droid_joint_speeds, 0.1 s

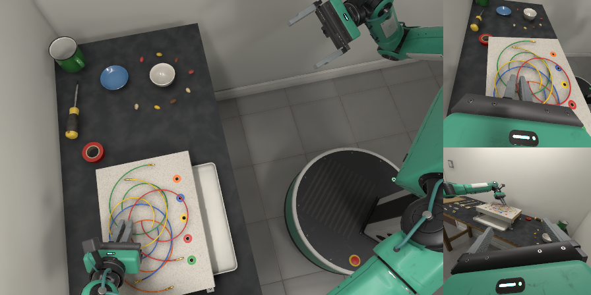R joints 28 23 -21 135 -115 57 -26, 486 -20 1074, 40 91 -7, 87 -36 34, 110. L joints 39 67 -21 70 -68 82 -68, 628 568 934, 40 -65 -65, -85 -53 0, 9. Torso joints 560. Camera 391 508 1746, 17 -27 -95, -84 -54 0

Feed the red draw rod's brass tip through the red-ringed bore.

[0.00, 0.00, 0.00, 0.00, 0.00, 0.00, 0.00, 0.00, -0.03, -0.04, -0.02, 0.02, -0.02, -0.06, 0.00, 0.91, 0.000]
